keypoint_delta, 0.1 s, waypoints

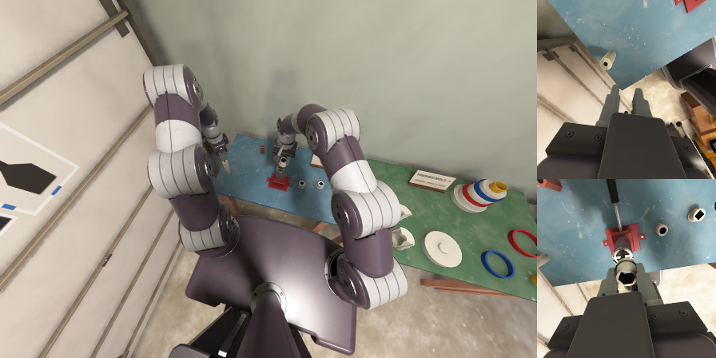R 69 688 457, 0 100 0, 97 0 -26, 32. L -213 680 479, 1 100 -1, 49 -1 -87, 24. Base. Head 16 62. Camera 1594, 0 88 47, 100 0 0

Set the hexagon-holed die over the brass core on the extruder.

R494505503506500499491501503 L501500500500500499501500500 B500500500 E499499
